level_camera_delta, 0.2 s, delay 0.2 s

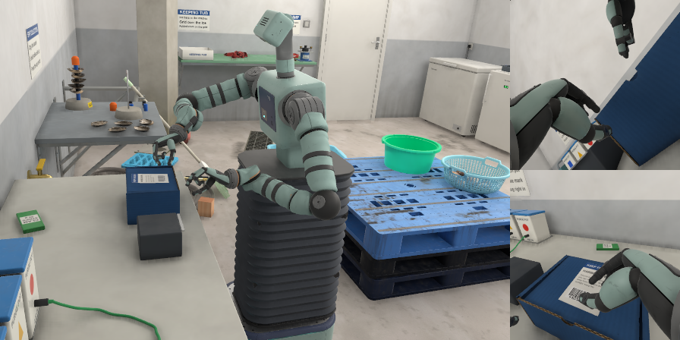R -263 521 1389, 17 69 -71, -96 -5 -27, 9, tips 13 24 104, 13 55 105, 6 37 62. L -164 575 1319, -73 52 -44, 49 85 19, 15, tips 12 -21 105, 12 -58 105, 6 -37 62. Base. Camera 668, 2 36 93, 100 -6 0

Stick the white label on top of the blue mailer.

R461478572496528506539t500472500i500528500m500500500 L477481411529500494538t500528499i500474500m500500500 B500500500
